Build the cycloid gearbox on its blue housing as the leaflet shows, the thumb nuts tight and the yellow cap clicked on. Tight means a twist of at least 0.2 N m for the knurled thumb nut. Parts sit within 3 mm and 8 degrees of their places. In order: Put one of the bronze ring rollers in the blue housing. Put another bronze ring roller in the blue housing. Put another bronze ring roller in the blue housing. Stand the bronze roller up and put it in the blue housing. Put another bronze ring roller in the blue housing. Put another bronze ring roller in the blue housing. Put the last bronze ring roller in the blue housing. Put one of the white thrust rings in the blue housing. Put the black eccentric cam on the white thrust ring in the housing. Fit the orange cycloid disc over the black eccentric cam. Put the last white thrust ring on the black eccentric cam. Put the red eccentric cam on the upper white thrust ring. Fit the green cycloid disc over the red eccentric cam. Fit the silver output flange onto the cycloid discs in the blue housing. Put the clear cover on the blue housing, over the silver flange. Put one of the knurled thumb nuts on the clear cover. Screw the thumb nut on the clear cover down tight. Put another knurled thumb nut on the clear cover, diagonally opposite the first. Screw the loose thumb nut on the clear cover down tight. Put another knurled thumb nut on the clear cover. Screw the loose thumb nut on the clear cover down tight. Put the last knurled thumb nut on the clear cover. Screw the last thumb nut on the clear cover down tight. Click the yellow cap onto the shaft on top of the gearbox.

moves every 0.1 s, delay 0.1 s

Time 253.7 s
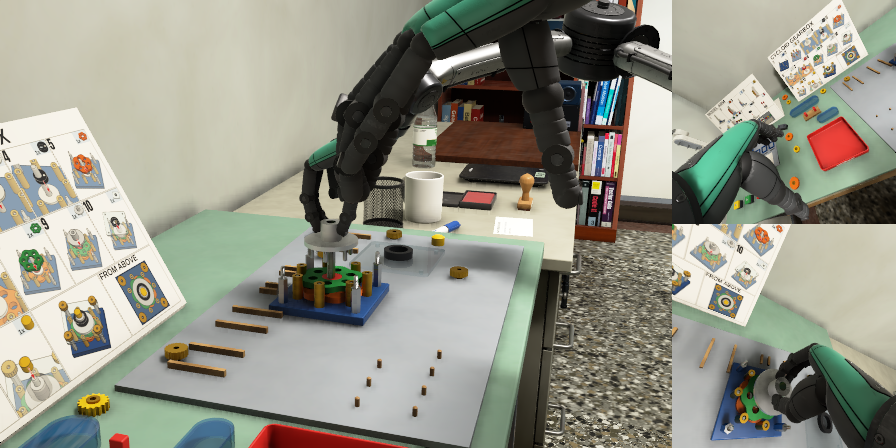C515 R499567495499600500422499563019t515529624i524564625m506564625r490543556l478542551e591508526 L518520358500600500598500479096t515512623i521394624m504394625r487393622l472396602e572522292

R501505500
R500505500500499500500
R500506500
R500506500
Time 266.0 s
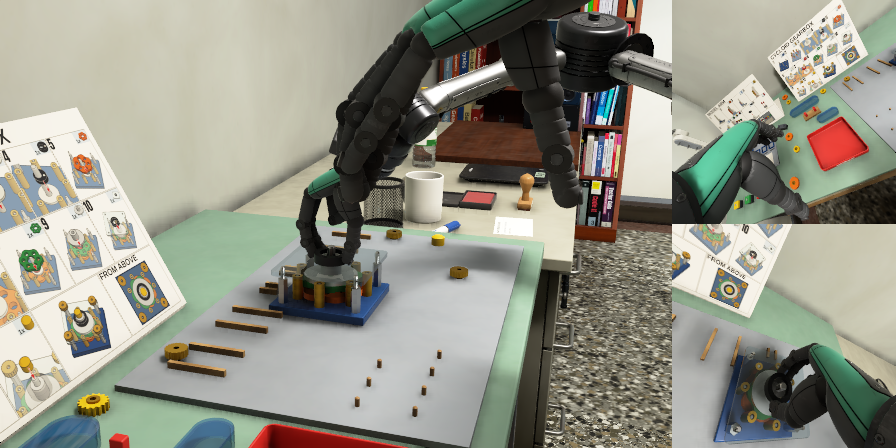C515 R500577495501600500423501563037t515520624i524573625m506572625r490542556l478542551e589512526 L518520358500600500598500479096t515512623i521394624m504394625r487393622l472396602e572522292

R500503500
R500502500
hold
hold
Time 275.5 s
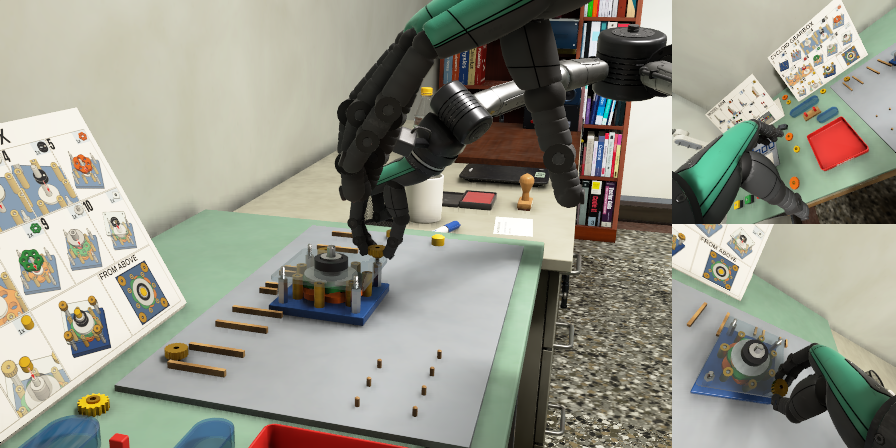C515 R516577502498600500420499560018t515529624i524562625m505561625r490543556l478542551e607517535 L518520358500600500598500479096t515512623i521394624m504394625r487393622l472396602e572522292

hold
hold
R500500500
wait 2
R500500500499512500500t502515496i498492497
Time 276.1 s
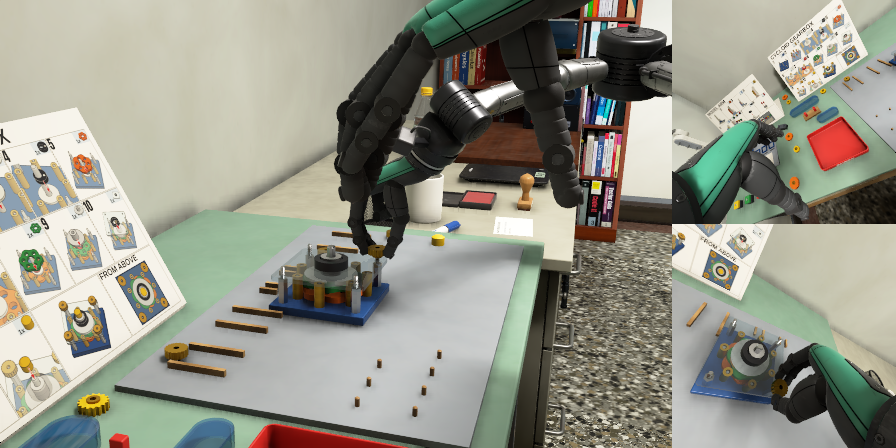C515 R516577502499600500420499560018t515529624i524562625m506562625r490543556l478542551e607517535 L518520358500600500598500479096t515512623i521394624m504394625r487393622l472396602e572522292

R500501499499529499500
R500501499500539498500t502514496
R500500499500542499500t502515496
R500501499500543499500t503516495e465492479
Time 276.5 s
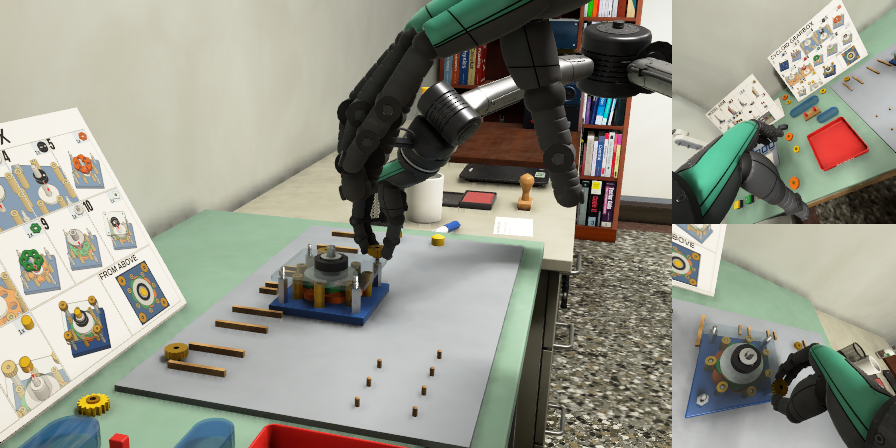C515 R516577502500600499451501587019t515529624i524563625m507562625r490543556l478542551e595515530 L518520358500600500598500479096t515512623i521394624m504394625r487393622l472396602e572522292

R500500499500543499500t503517495i498491497m499493497
R500500499500543499500
R500501499500543500500m499492497e473492476
R500500500500543500500t503518494i499490497e475487474
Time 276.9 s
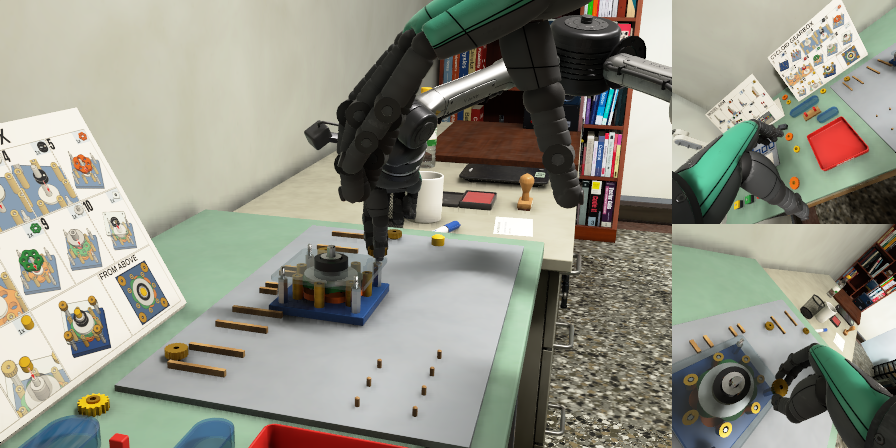C515 R516577502500600499504501600018t515529624i523563625m506562625r490543556l478542551e584513523 L518520358500600500598500479096t515512623i521394624m504394625r487393622l472396602e572522292

R500500500500542499500t503516495i499491497m500493498e479488475
R500501500500542499500t501508498i499496499m500497499e481496478
R500500500500542500500t499500500i499500500m500501500
R500500500500530500500t500499500i499501500
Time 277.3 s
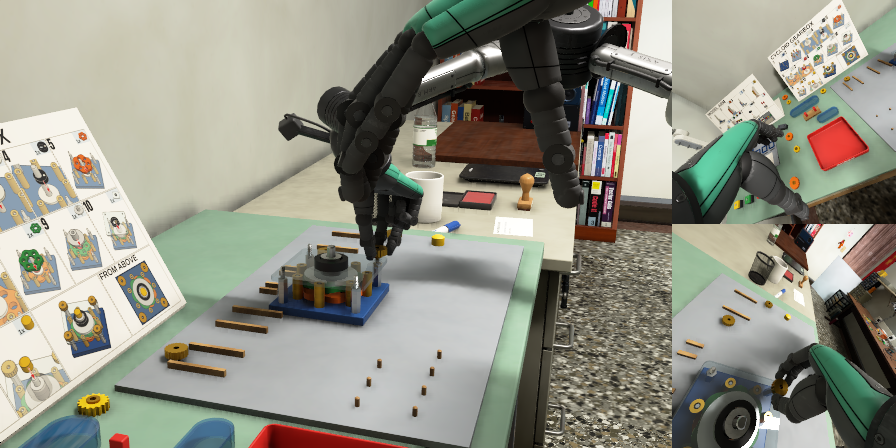C515 R515578502500600499562500579018t516529624i524563625m505562625r490543556l478542551e575509513 L518520358500600500598500479096t515512623i521394624m504394625r487393622l472396602e572522292

R500501500500513500500t500498500i500502500m500502500
Rt501498500i500502500m500502500
Rt501497500i500503500m500503500
Rt500498500
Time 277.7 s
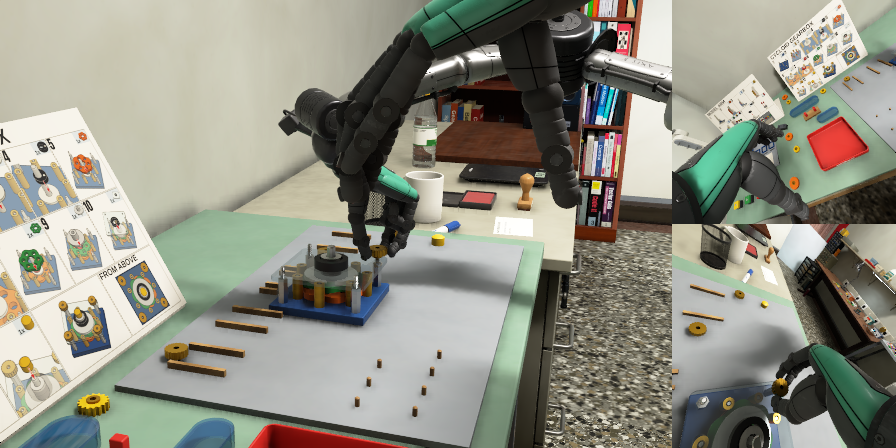C515 R515578502500600500581500559024t515526624i524566625m505565625r490543556l478542551e572511511 L518520358500600500598500479096t515512623i521394624m504394625r487393622l472396602e572522292

R500499501500484500500t500499500m500503500r500499501l500500501
R500499501500461500500i500501500r500498504l501498503
R501499500500447500500i500501500m501502500r500499503l501497504
R501499500500444500500r500499506l500499503e527487520
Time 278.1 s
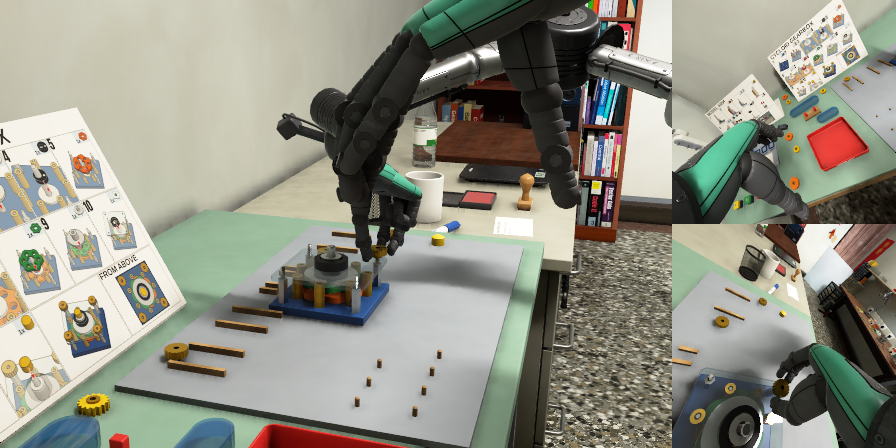C515 R515578503500600499554501584028t515525624i523568625m505568625r490541558l478541553e575510513 L518520358500600500598500479096t515512623i521394624m504394625r487393622l472396602e572522292

R501499500500444500500l500499502
R501499500500444500500r500500502l500500502
R501500500500445500500r500500502
R500500500500445500500r500500502l501500502
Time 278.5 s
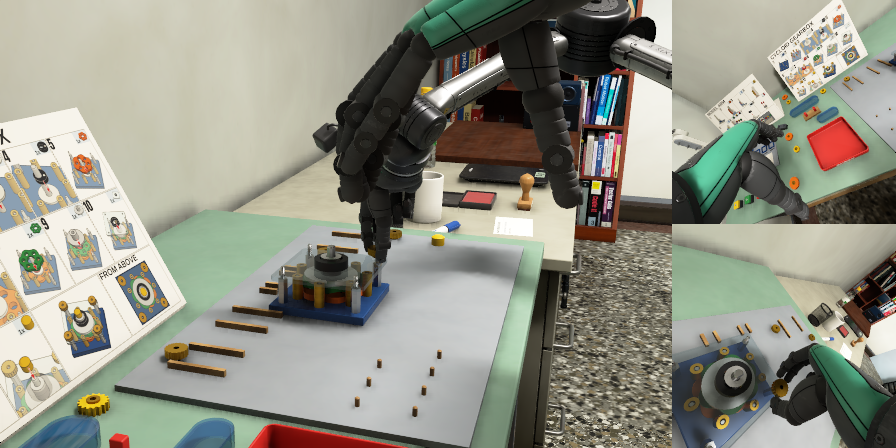C515 R516578502501600499474501597029t515525624i523568625m506569625r490541562l478540556e588506523 L518520358500600500598500479096t515512623i521394624m504394625r487393622l472396602e572522292

R500500500500444500500e548521530
R501499500499444501500i500499500m500499500r500499503l501499503
R501500501499446501500t500504500i500495500m500495500
R500499502499449501500l500500502
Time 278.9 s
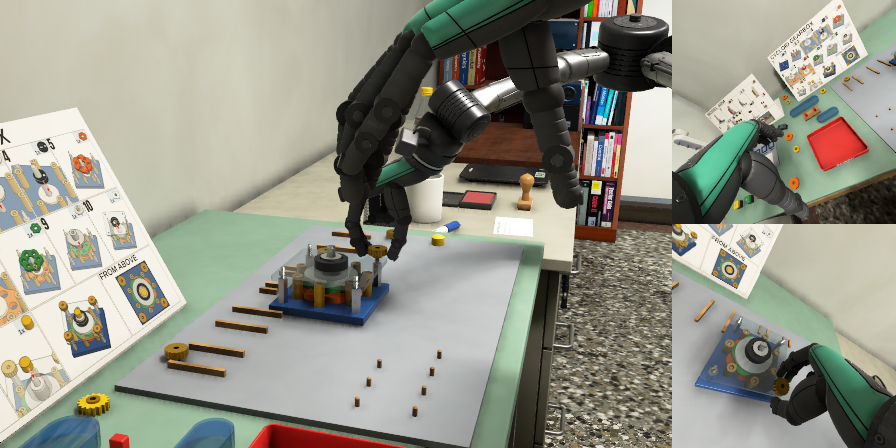C515 R516578502501600499412501547028t515525624i523568625m506568625r490540565l479539558e607513535 L518520358500600500598500479096t515512623i521394624m504394625r487393622l472396602e572522292

R500499502499460501500t500504500i500495500m500495500
R499499501499480501500t500504500i500500499m500501500
Rt500505499i500496499m500497499r500500499
Rt501520493i498489496m499490495r500500497l500500498
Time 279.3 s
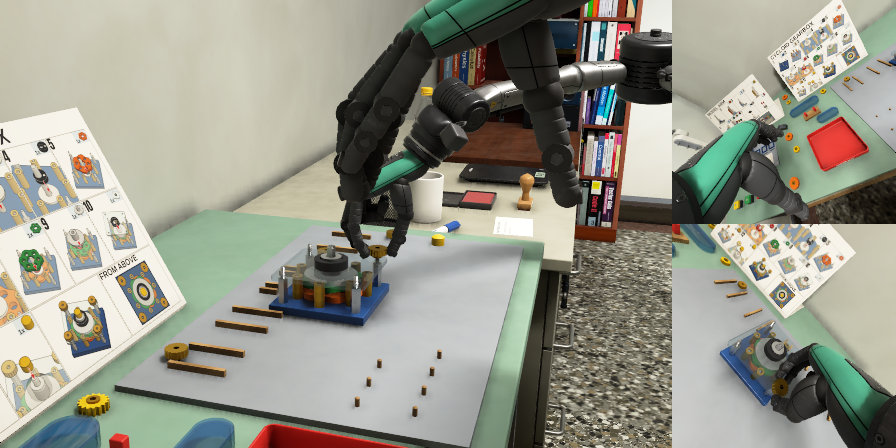C515 R515577502500600499400500502022t515528624i524565625m506565626r490540566l479539560e617518538 L518520359500600500598500479096t515512623i521394624m504394625r487393622l472396602e572522292

R500500501t504533486i498483494m499482492l501500497
Rt504533485i497483494m499483492r500500497
R500500501500502500500t504532486r500500497l501501497
R500500500500519499500t503530487i497485495m500485493r500500497
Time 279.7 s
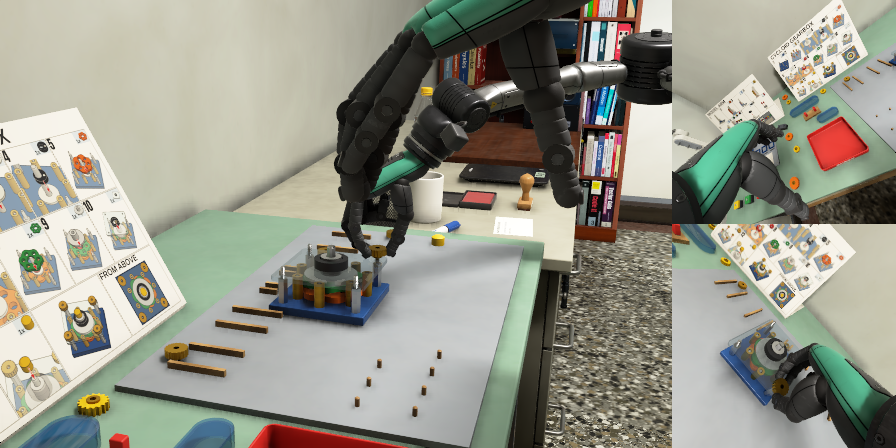C515 R516577502500600499400500503017t515531624i524563625m506563624r490540563l479539557e617518538 L518520358500600500598500479096t515512623i521394624m504394625r487393622l472396602e572522292

R500500500500539499500t503527489i498486495m500487494r500500497l500500498
R500500500500550500500t502524491i498487496m500488495r500500497l500500498
R500500500500553500500t501521492i498488496m500490496l500500498
R500500500501554500500t501519494i498490497m500491497r500501497l500501498
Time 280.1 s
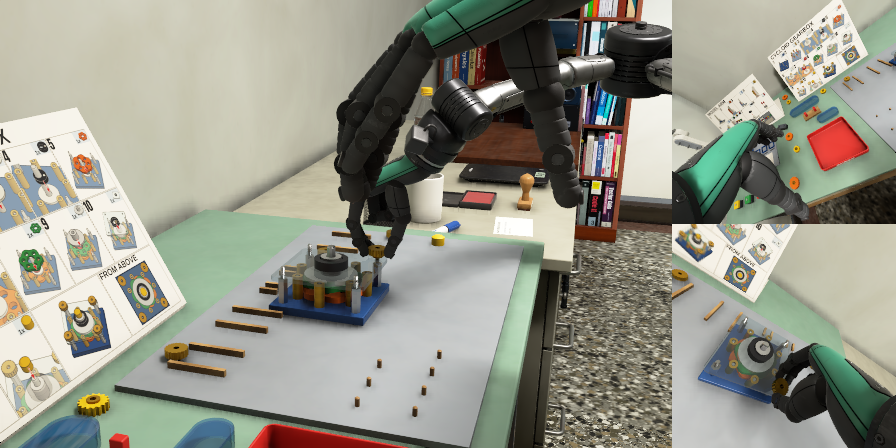C515 R516578502500600498417501555018t516531624i524564625m506563625r490540560l479540554e610516536 L518520358500600500598500479096t515512623i521394624m504394625r487393622l472396602e572522292

R500500500501554499500t501517494l500501498e452487476
R500500500500554499500t501517495i499491498m499492497e453487472
R500500500500555499500t501516495i499492498r500501499l500501498
R500500500501555499500t501518494m500492497e463498472
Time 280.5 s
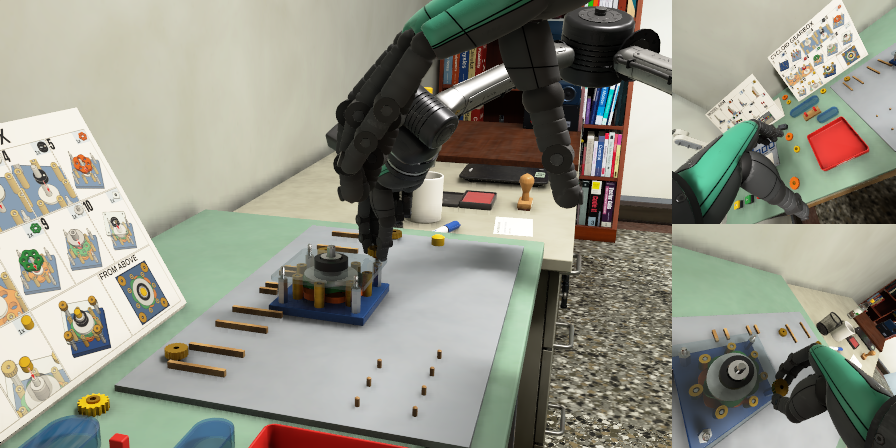C515 R515578502499600498491502600018t515529624i524563625m506563625r490541557l478541552e587510524 L518520358500600500598500479096t515512623i521394624m504394625r487393622l472396602e572522292

R501501500500554499500t501516495i498494498m500494497e468500473
R501501500500554499500t501507498i499497499m500497499l500500501e471496471
R501500500500552499500t500499500i500501500m499500500r500499500
R500500500500535499500t500499500m500501500e486503485
